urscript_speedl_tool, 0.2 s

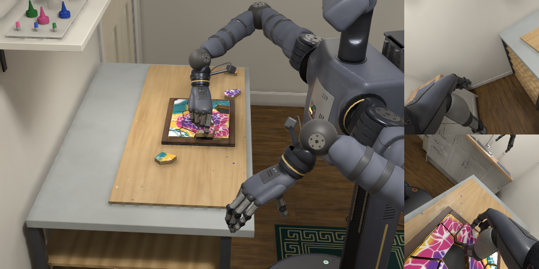R 21 976 1550, 0 100 0, 5 0 -100, 25, tips 15 20 124, 15 75 125, 6 45 63, -10 43 56, -22 42 51. L 125 788 904, 0 100 0, 98 0 20, 96, tips 15 12 123, 21 -106 124, 4 -106 125, -13 -107 122, -28 -104 102. Base. Camera 1867, 1 54 84, 100 -1 0

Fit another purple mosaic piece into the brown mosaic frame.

speedl(in_tool([-0.003, 0.001, -0.001, 0.00, 0.00, 0.00]), a=5) # right
rq_move(227) # right
set_thumb([0.000, 0.000, 0.000]) # right
set_index([0.000, 0.000, 0.000]) # right
set_middle([0.000, 0.000, 0.000]) # right
set_ring([0.000, 0.000, 0.000]) # right
set_little([0.000, 0.000, 0.000]) # right
speedl(in_tool([0.000, 0.000, 0.000, 0.00, 0.00, 0.00]), a=5) # left
rq_move(0) # left
set_thumb([0.000, 0.000, 0.000]) # left
set_index([0.000, 0.000, 0.000]) # left
set_middle([0.000, 0.000, 0.000]) # left
set_ring([0.000, 0.000, 0.000]) # left
set_little([0.000, 0.000, 0.000]) # left
set_base([0.000, 0.000, 0.00])
